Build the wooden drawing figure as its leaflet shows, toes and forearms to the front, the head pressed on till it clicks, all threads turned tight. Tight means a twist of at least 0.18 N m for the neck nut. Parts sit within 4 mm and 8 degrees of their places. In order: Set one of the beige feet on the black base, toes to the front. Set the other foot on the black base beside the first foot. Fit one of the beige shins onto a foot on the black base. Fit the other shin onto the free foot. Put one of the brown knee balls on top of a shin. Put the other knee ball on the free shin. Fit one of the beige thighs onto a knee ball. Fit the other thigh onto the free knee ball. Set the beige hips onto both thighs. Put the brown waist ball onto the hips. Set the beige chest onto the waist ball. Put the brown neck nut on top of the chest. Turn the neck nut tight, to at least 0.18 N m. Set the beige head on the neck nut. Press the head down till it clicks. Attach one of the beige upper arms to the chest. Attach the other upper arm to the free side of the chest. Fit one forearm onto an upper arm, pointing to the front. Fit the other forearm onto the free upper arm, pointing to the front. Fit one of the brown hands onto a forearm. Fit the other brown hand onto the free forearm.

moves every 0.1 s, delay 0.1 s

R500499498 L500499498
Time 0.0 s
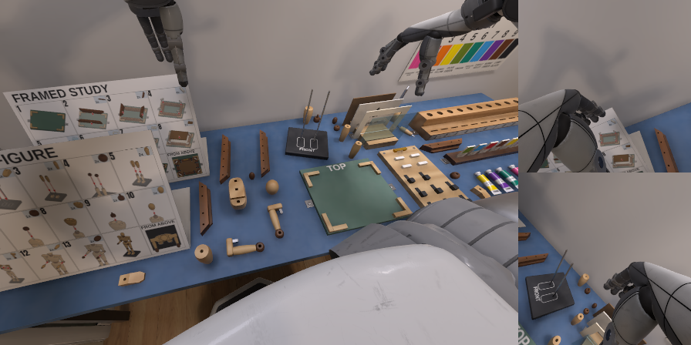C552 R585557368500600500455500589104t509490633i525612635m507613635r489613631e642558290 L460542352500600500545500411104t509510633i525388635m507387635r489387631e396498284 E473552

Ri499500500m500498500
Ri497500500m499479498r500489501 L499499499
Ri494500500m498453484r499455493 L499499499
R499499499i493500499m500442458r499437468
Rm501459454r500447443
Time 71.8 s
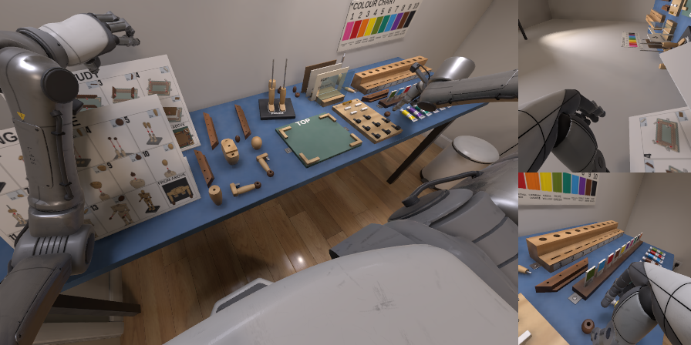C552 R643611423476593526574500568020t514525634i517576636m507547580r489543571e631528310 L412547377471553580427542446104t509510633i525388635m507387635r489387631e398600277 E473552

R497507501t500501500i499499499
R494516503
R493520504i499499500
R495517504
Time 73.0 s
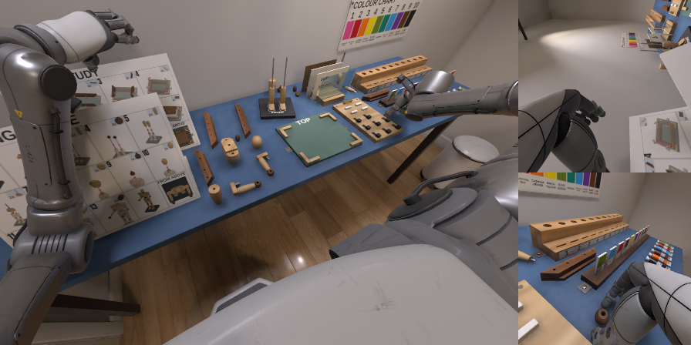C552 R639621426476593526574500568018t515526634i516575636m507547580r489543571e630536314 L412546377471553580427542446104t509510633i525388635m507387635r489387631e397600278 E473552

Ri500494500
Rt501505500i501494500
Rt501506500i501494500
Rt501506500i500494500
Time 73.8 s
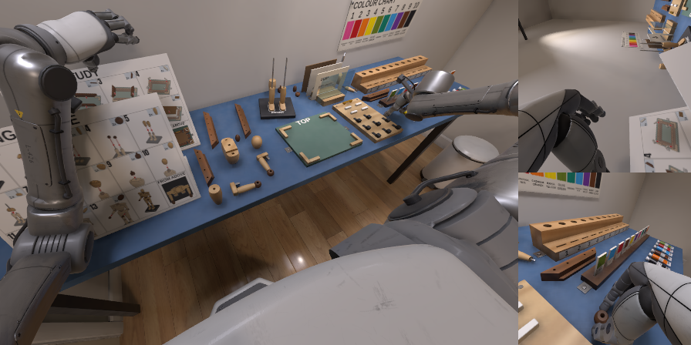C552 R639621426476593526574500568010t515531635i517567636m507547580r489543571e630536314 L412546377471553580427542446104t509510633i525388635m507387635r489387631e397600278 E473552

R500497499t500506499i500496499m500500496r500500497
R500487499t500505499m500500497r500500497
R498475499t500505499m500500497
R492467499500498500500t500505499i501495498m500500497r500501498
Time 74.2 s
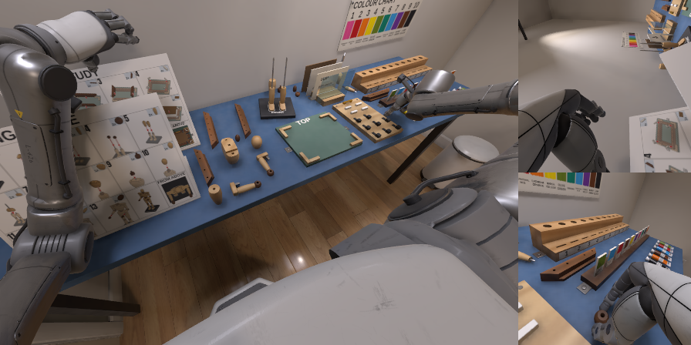C552 R639620426476593526574500568009t515531634i517567636m507547575r489543567e630535314 L412546377471553580427542446104t509510633i525388635m507387635r489387631e397600278 E473552

R485466500500496500500
R471470502500492500500
R458474503500488500500
R451476503500485500500
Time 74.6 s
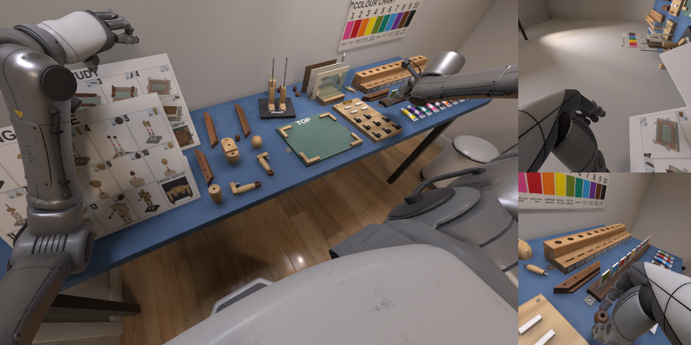C552 R631607427474593524568500573009t515531634i517567635m507547572r489544565e630527312 L412546377471553580428542446104t509510633i525388635m507387635r489387631e397600278 E473552

R449475503500485500500t500506499i500495499m500501500r500501499
R448475504500485500500t500506499
R448476504500485500500t500507498i501493498m500501499r500501499
R448476504500485501500t500505498i501494498r500500499
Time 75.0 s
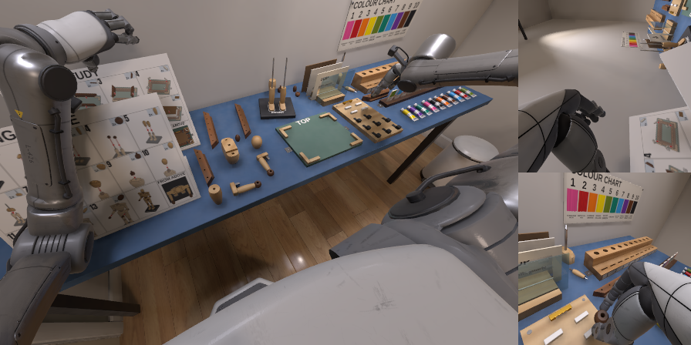C552 R610597429470594518551500586010t515532634i517567635m507548572r489545564e629525313 L412546377471553580428542446104t509510633i525388635m507387635r489387631e398600278 E473552

R449476504500485501500t500505499i501494499m500500499
R449475504500485501500t500505499i501495499
R449475504500485500500t500506499
R449475504500485500500t500506499m500500501r500500501
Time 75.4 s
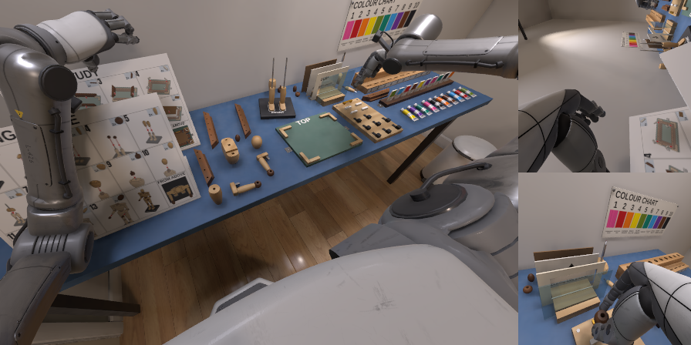C552 R589588431466593511532500595010t515531634i517567636m507548571r489545563e627528317 L412546377471553580428542446104t509510633i525388635m507387635r489387631e398600278 E473552

R448476504500485500500t500505499
R448476505500485501500
R448475505500485501500
R449475504500485500500e479512527
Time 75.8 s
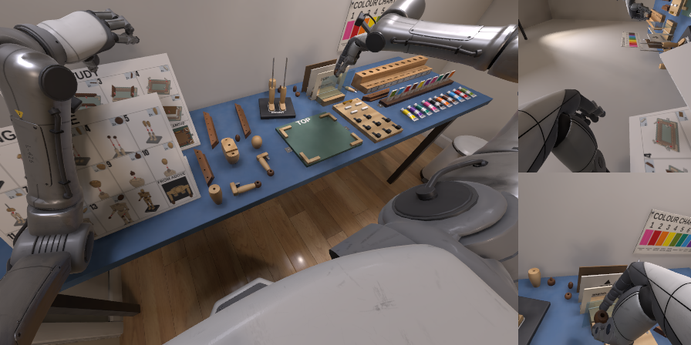C552 R571580433465593505514500599010t515531634i517567636m507548572r489545564e623533323 L413546377471553580428542446104t509510633i525388635m507387635r489387631e398600278 E473552

R448475504500485500500e475510529
R448475504500485500500
R448476504500485501500
R449476504500485501500
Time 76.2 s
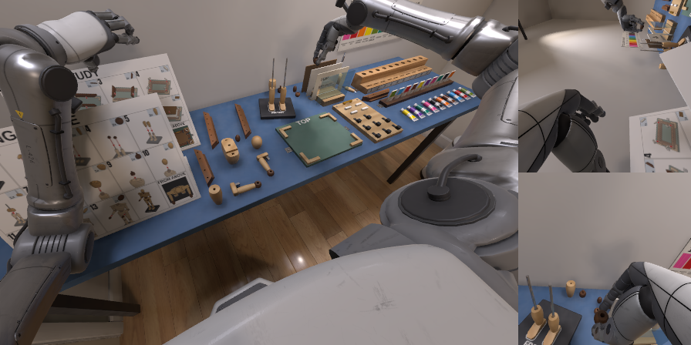C552 R550570435465593497493501600010t515531634i517567636m507548572r489545564e614537334 L413546377471553580428542446104t509510633i525388635m507387635r489387631e398600278 E473552

R451477504500486500500
R457484503501488500500
R466493502501491500500
R482506500501495500500t500506498
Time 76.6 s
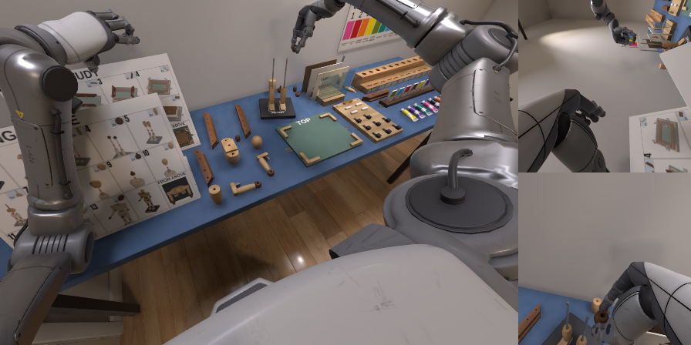C552 R529562437466593489471501596010t515531634i517567636m507548572r489545564e599540346 L413546377471553580428542446104t509510633i525388635m507387635r489387631e398600278 E473552

R494514499t500505499
R500512499500500501500t500506499
Rt500505499
R499499498
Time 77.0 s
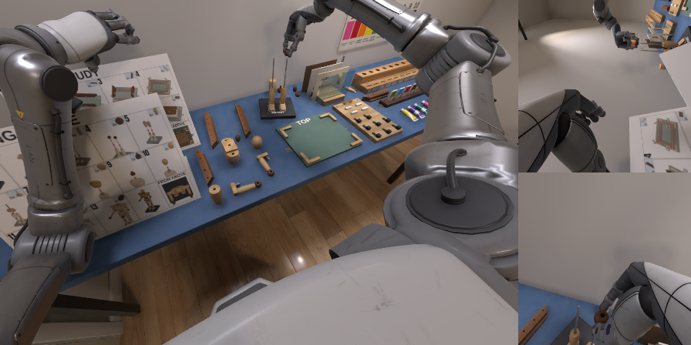C552 R525566437466593488469500595010t515531634i517567636m507548572r489545564e598542347 L413546377471553580427542446104t509510633i525388635m507387635r489387631e398600278 E473552

hold
R500499498
R501500499501500499500
R501501499
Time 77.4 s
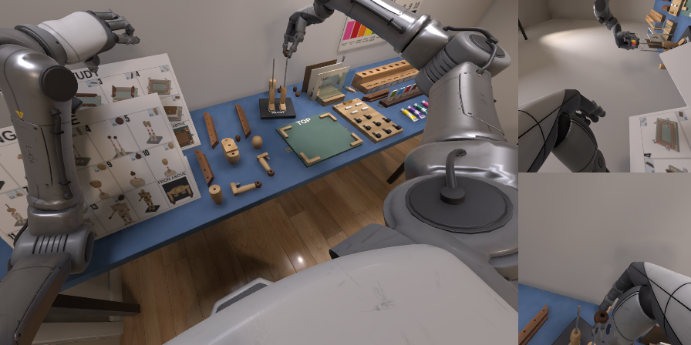C552 R525566437466593488469500595010t515531634i517567636m507548572r489545564e599542347 L413546377471553580428542446104t509510633i525388635m507387635r489387631e398600278 E473552

R500502498501500499500
R500503498
R500504498
R500504499
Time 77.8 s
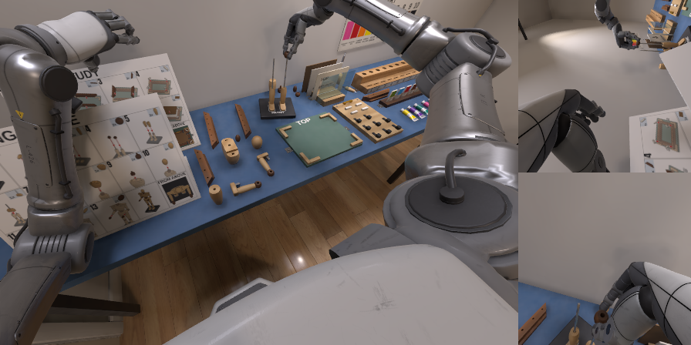C552 R526568437467594489469500595010t515531634i517567636m507548572r489545564e599542346 L413546377471553580427542446104t509510633i525388635m507387635r489387631e398600278 E473552

hold
hold
R500499498
hold
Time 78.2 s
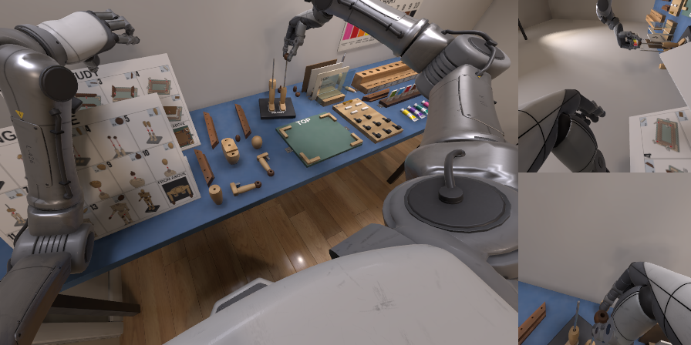C552 R526569437467594489469500595010t515531634i517567636m507548572r489545564e599543346 L413546377471553580427542446104t509510633i525388635m507387635r489387631e398600278 E473552

R500500498
R499509499
R499519499
R500527498e501510499
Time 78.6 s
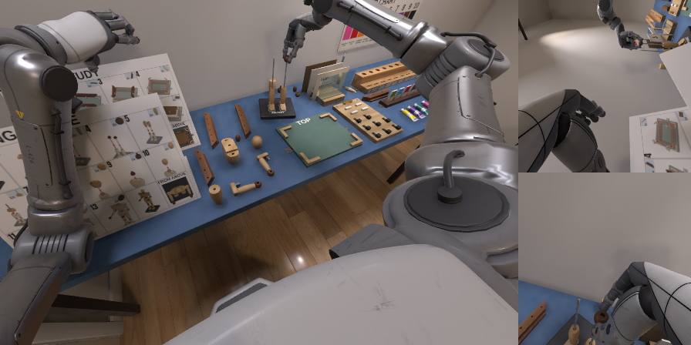C552 R526572437467594489469500595010t515531634i517567636m507548572r489545564e600544346 L413546377471553580427542446104t509510633i525388635m507387635r489387631e398600278 E473552

R500530498e502510498
R500531498
R499531498
R500529499
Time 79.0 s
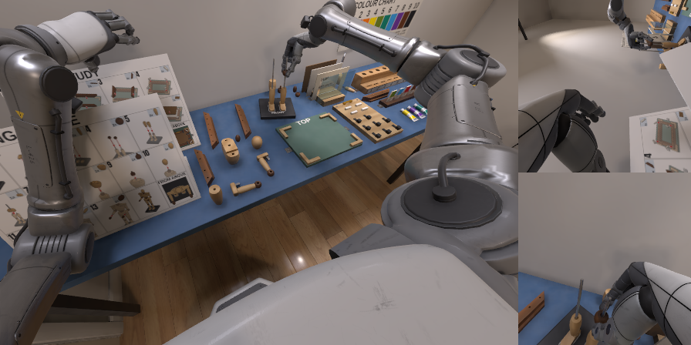C552 R526586437467594489469500595010t515531634i517567636m507548572r489545564e601549345 L413546377471553580427542446104t509510633i525388635m507387635r489387631e398600278 E473552

R500526499
R500520498
R499512498
R499505498
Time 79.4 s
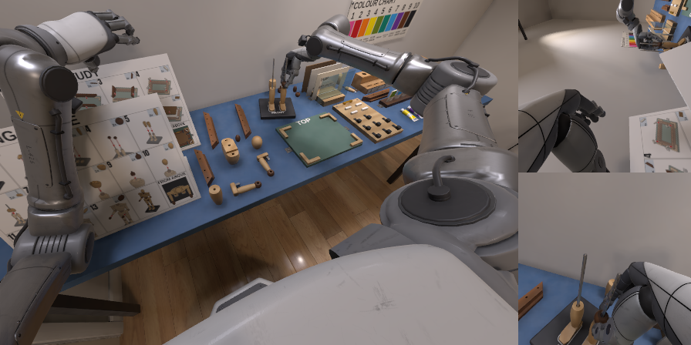C552 R526595437467594489469500595010t515531634i517567636m507548572r489545564e602553345 L413546377471553580427542446104t509510633i525388635m507387635r489387631e398600278 E473552

hold
R500499499
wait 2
Li499500500m500507500r500502500
Li496500500m499528494r499521500
